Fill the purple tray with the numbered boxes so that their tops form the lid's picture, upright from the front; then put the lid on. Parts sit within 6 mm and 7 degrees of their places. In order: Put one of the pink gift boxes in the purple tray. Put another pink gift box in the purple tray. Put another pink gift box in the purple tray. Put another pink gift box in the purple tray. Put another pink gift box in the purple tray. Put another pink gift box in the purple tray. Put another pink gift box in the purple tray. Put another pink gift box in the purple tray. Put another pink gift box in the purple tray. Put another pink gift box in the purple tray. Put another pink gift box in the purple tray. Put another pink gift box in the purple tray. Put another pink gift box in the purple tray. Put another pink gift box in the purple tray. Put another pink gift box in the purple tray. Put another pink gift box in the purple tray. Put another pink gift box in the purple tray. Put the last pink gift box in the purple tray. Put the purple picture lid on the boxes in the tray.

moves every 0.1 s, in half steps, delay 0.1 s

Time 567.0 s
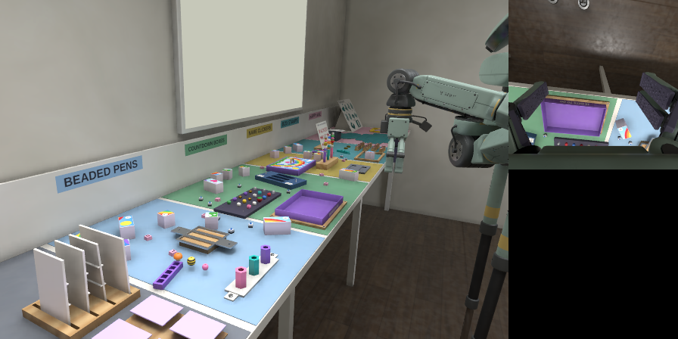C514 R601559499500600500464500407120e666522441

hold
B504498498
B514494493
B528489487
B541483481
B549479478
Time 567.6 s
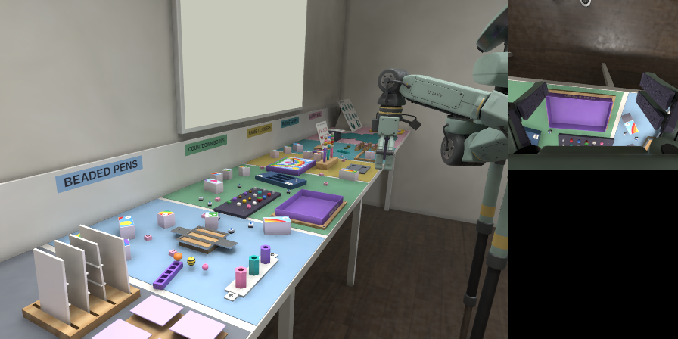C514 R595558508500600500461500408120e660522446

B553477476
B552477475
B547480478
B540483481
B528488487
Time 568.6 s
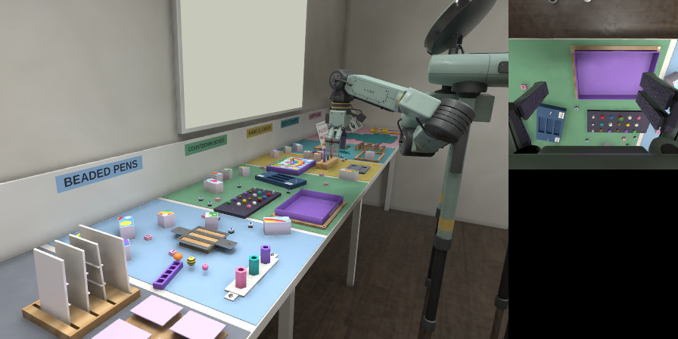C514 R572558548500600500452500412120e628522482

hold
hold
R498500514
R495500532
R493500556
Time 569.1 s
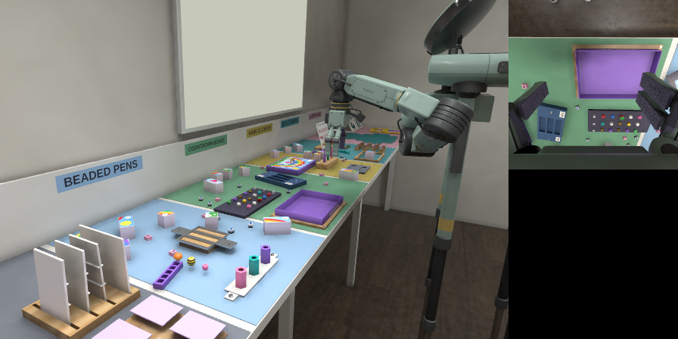C514 R571559550500600500452500412120e627522482

R490500575
R488500591e434458544
R488500603e415472553
R487500605e404492558
R485500607e399506565
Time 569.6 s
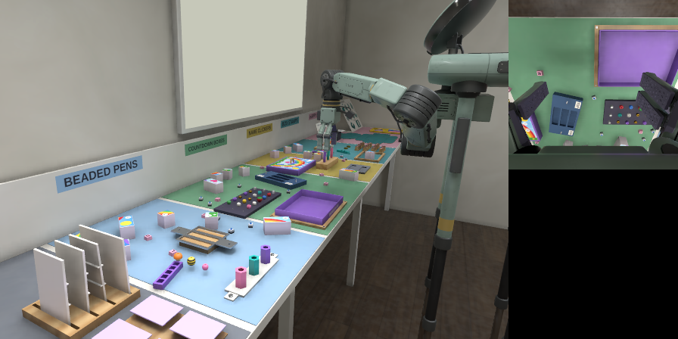C514 R568558574500600500452500412120e610514492

R485500605e403506574
R487500605e419494578
R487500605e432484584
R485500607e427504592
R485500605e433510593
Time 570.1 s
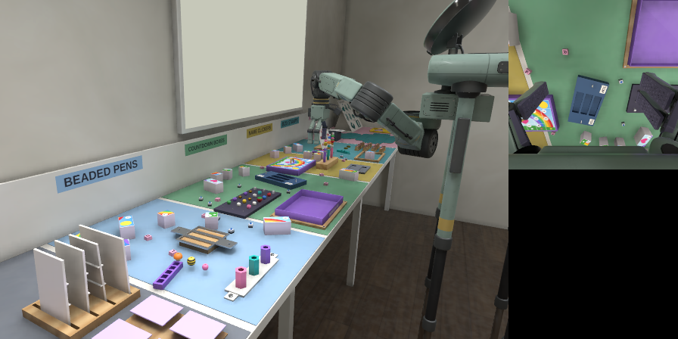C514 R564558603500600499452500412120e585512513

R485500605502498500500
R487500607
R485500607502500502500e460504601
R483500607e459522603
R485500607e469518605
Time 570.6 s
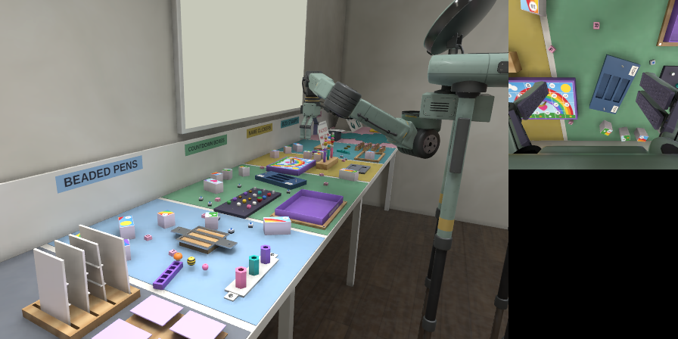C514 R560558631500600499452500412120e570513541

R485500607
R485500605
R486500603
R483500605
R483502607
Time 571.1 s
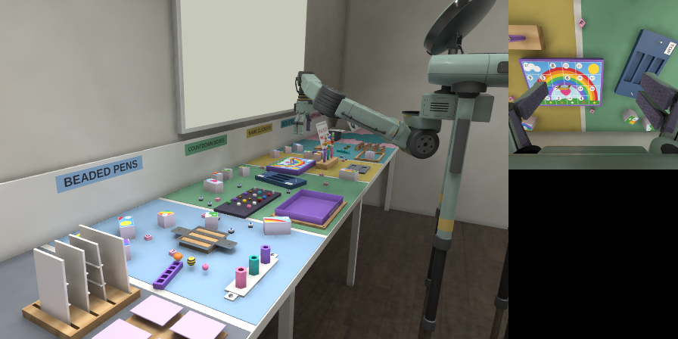C514 R556558660501600499452500412120e566515570

R484508603
R487526581
R490540561
R492538537
R493526519
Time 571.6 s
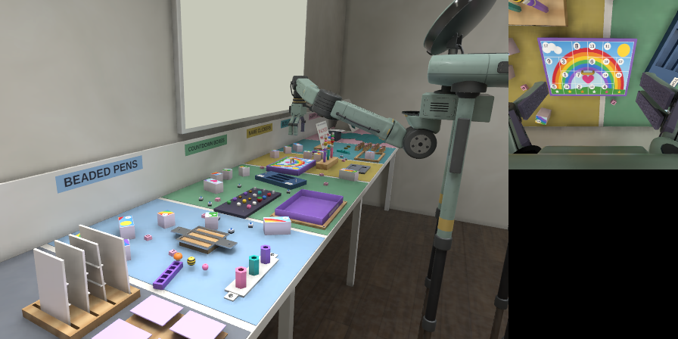C514 R554564683500600499452500412120e569520595

R497512508502498500500
hold
hold
R498500498
hold
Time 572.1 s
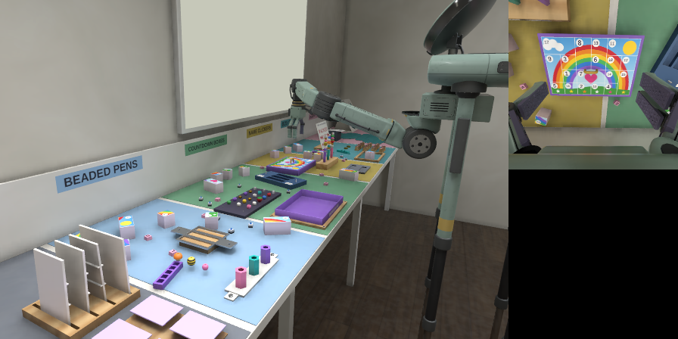C514 R553567685500600500453500412120e569522597

hold
R511500492500502500460
R523500481500504500460
R540498468500504500460
R556500456500506500460
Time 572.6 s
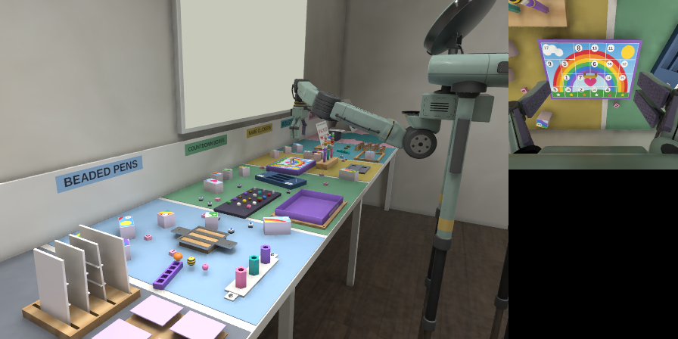C514 R556567682500600500451500413112e569521595

R567500448500506500460
R578500439500506500460
R581502436498508498464e495482441
R581506436498508498500
R578514441498506498500
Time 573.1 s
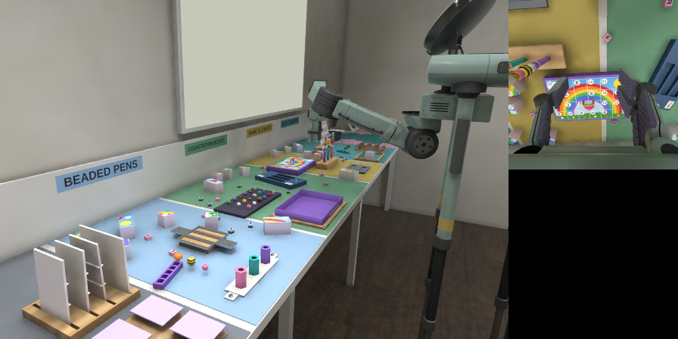C514 R576567667499600501446500416067e566518579

R578524441498506498500
R574534443498506498500
R570544444498506498500
R567554448
R564558451500506498500
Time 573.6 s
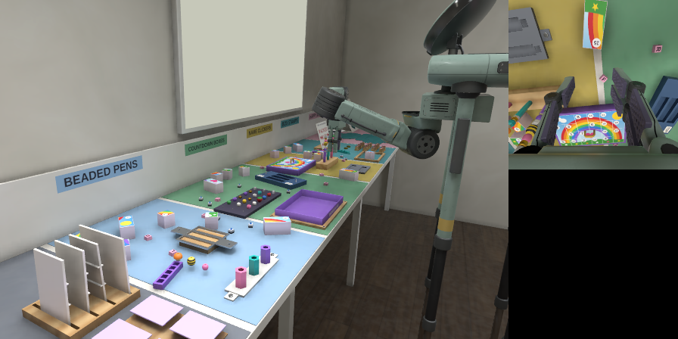C514 R597576651499600500441500419054e565518567

R555554458500506498500
R546546465498506498500
R532534475
R519518485500502500500
R509508493
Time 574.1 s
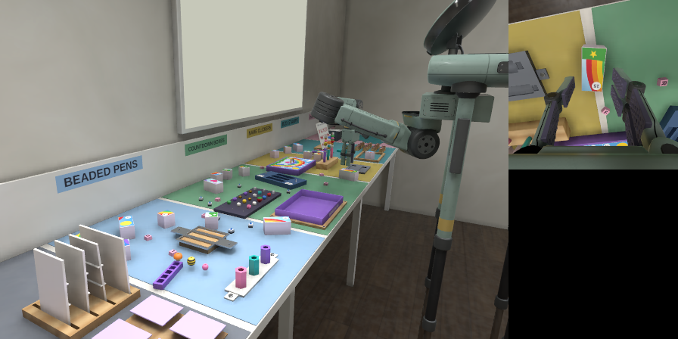C514 R609588642500600500438500422054e563522564

hold
hold
hold
R500512500500504500500
R500528500500510500500
R500536500
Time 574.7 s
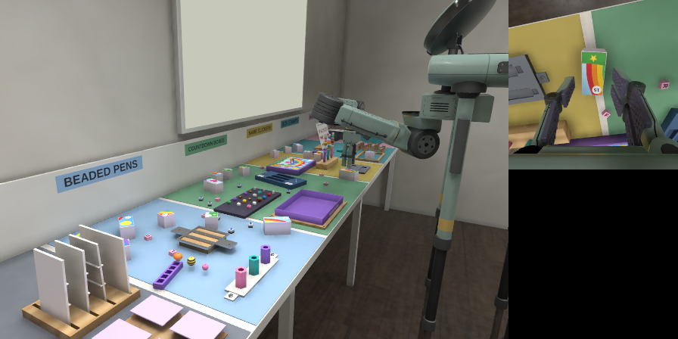C514 R610590641500600500437500423054e563522564

R500536502
R500526500
R500516500
R500508500
hold
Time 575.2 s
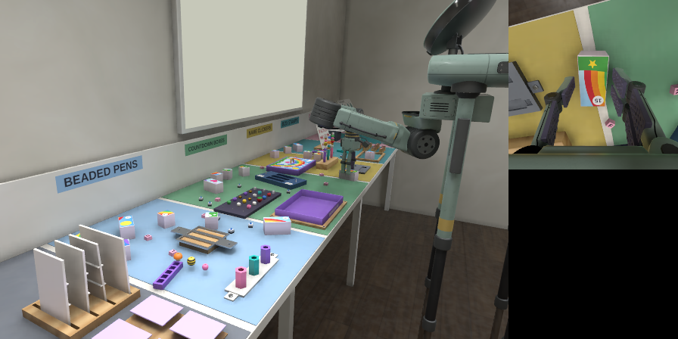C514 R610598641500600500434500425054e562526565

R500500500
R500500500500500500481
hold
hold
hold
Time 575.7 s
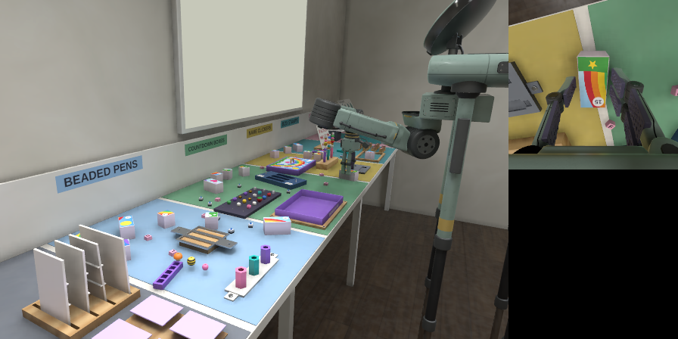C514 R610598641500600500434500425048e562526565

hold
hold
hold
hold
R500486500
R498468500
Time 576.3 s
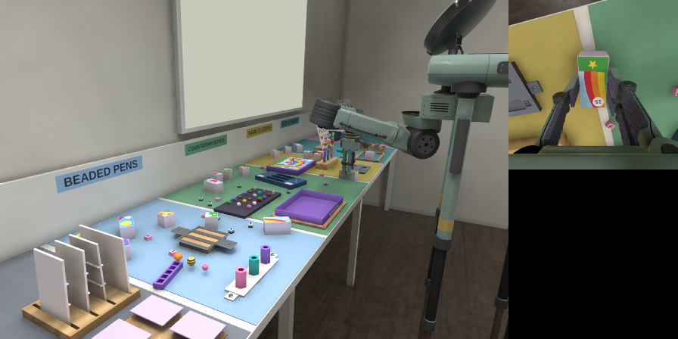C514 R610598641500600500434500425038e562526565

R495446495
R488432486
R470430469498496500500
R455440452498494500500
R443466436500494500500e513500403
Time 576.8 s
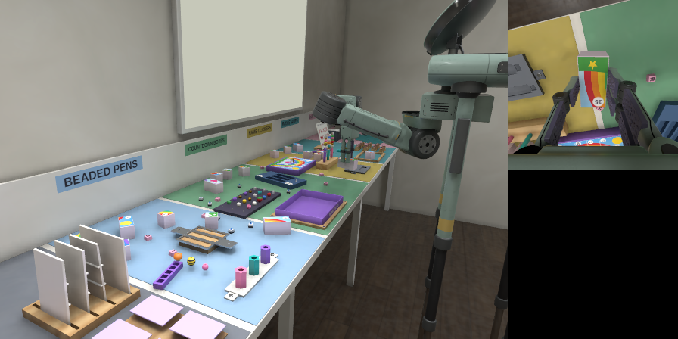C514 R605582636500600500436500424038e564521558

R435488425500494500500e517514391
R434498417498492500500e522526388
R440502416498492500500e531526395
R445502414498494500500
R447500411498494500500
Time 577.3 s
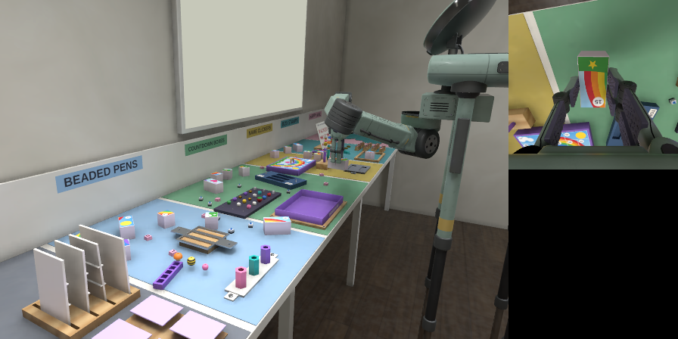C514 R589579615500600501441501420038e570525530

R452500407500494502500
R456500406500494502500
R458500404498494500500e566522413
R462500405498494500500e582492420
R469502404498494500500e587492425
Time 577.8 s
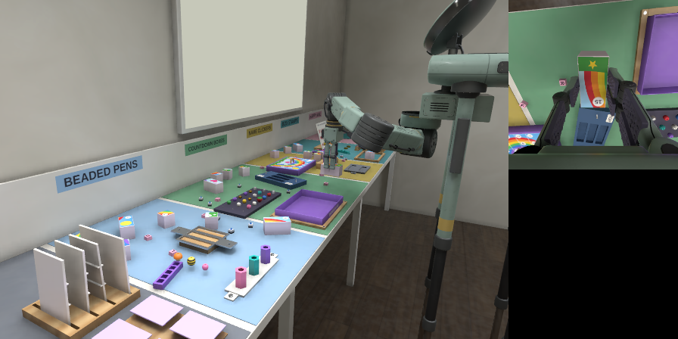C514 R577579590500600501445501416038e585534503

R475500401498494502500e584512432
R477500401498494502500e589504439
R479500402500494500500e595492448
R487506417500492500500e579500462
R492514434498494500500
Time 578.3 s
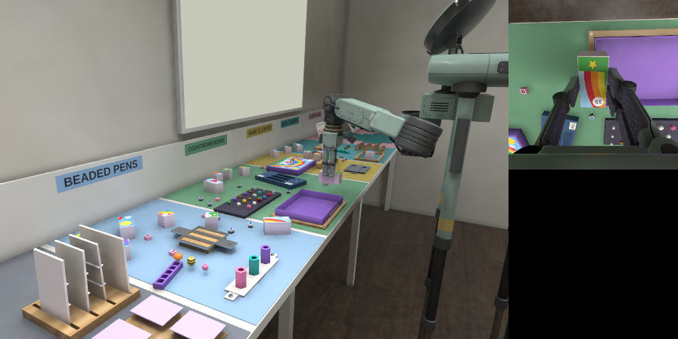C514 R571579563500600501450501413038e610534485

R496520461
R498522489
R500514500
hold
hold
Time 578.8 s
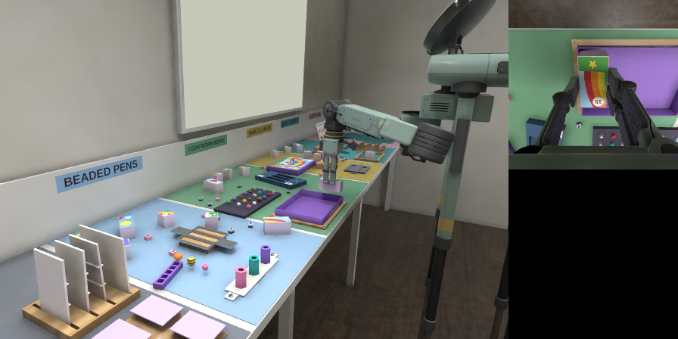C514 R570584556500600500452500412038e618537481

R500500502
hold
R501506506
R500514510
R501532508
